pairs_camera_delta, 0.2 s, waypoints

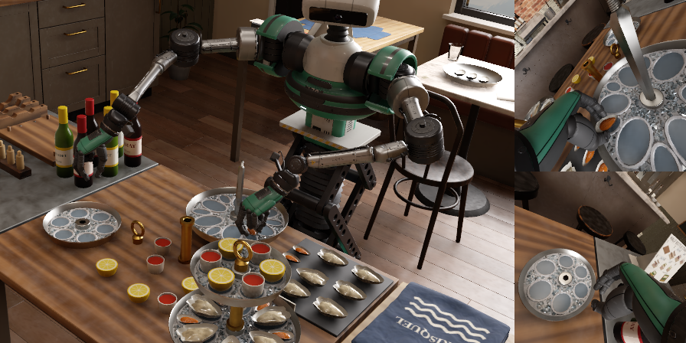R -474 8 1877, -9 88 47, -92 11 -38, 16, tips 15 31 124, 24 62 125, 7 62 125, -10 40 66, -21 39 60. L -14 157 1783, -9 88 47, 92 -10 37, 23, tips 15 -27 125, 24 -65 126, 7 -65 125, -10 -41 61, -21 -39 56. Base. Camera 1061, 9 -88 -46

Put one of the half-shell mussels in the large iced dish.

R: position x=+0 y=+0 z=+0 grip=+1 thumb thumb_x=+0 thumb_y=+0 thumb_z=+0 index index_x=+1 index_y=+0 index_z=+0 middle middle_x=+0 middle_y=+0 middle_z=+0 ring ring_x=+0 ring_y=+0 ring_z=+0 little little_x=+0 little_y=+0 little_z=+0 | L: position x=-1 y=+9 z=+4 grip=-15 thumb thumb_x=+1 thumb_y=-6 thumb_z=-1 index index_x=+0 index_y=+3 index_z=+0 middle middle_x=+0 middle_y=+2 middle_z=+0 ring ring_x=+0 ring_y=+0 ring_z=+0 little little_x=+0 little_y=+0 little_z=+0 | base forward=+0 left=+0 turn_left=+0.0
